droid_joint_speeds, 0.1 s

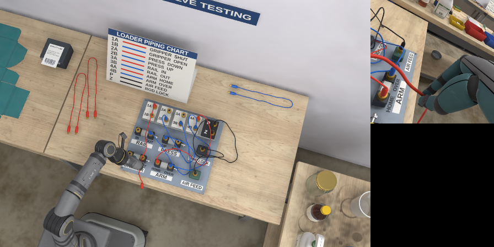R joints -27 13 -38 90 -31 76 111, 470 -158 196, 22 -8 -97, -34 -94 0, 0, tips 13 32 105, 14 43 106, 5 38 53. Torso joints 495. Base. Camera 178 -419 1957, 28 7 -96, 30 -95 2

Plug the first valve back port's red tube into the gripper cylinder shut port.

[-0.42, -0.33, 0.18, 0.17, -0.39, 0.14, 0.68, 1.00, 0.000, 0.000, 0.000, 0.000, 0.000, 0.000, 0.000, 0.000, 0.000, 0.000, 0.000, 0.000, 0.00]
